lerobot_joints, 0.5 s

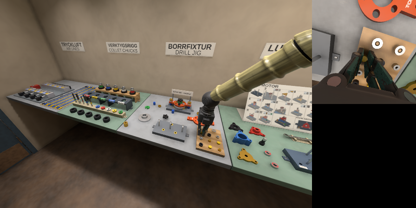R joints 153 26 6 120 -41 -41 49, 624 -316 36, -1 0 -100, -39 -92 1, 14. Torso joints 504. Base. Head -2 31. Camera 140 -5 536, 86 -4 -51, -4 -100 0
{"j1.pos": 152.9, "j2.pos": 25.5, "j3.pos": 5.7, "j4.pos": 119.7, "j5.pos": -41.0, "j6.pos": -41.2, "j7.pos": 49.3, "grip.pos": 12, "t1.pos": 503.5, "forward.pos": 0.0, "left.pos": 0.0, "turn_left.pos": 0.0, "pan.pos": -2.4, "tilt.pos": 30.8}

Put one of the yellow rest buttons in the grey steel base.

{"j1.pos": 156.4, "j2.pos": 25.1, "j3.pos": 8.3, "j4.pos": 118.9, "j5.pos": -38.3, "j6.pos": -46.3, "j7.pos": 49.3, "grip.pos": 9, "t1.pos": 502.8, "forward.pos": 0.0, "left.pos": 0.0, "turn_left.pos": 0.0, "pan.pos": -2.3, "tilt.pos": 30.8}
